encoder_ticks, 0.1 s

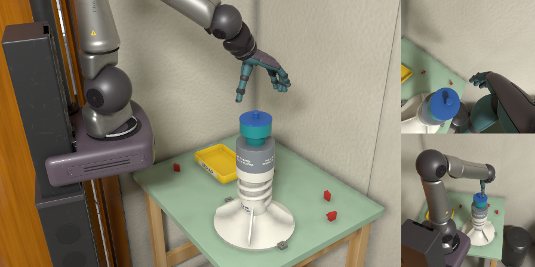R joints 42 -1 24 125 41 31 -65, 436 -46 1092, 0 -1 -100, 96 27 -1, 96, tips 15 -17 121, 21 110 122, 4 110 123, -13 111 120, -28 108 100. Torso joints 729. Base. Camera -4 -1044 1577, 24 84 -48, 96 -29 -4
2530,2037,2318,3466,2515,2401,1307,96,15,-17,121,21,110,122,4,110,123,-13,111,120,-28,108,100,729,0,0,2048

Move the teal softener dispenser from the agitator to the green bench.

2499,2043,2344,3488,2527,2355,1326,96,15,-17,121,21,110,122,4,110,123,-13,111,119,-28,108,99,729,0,0,2048
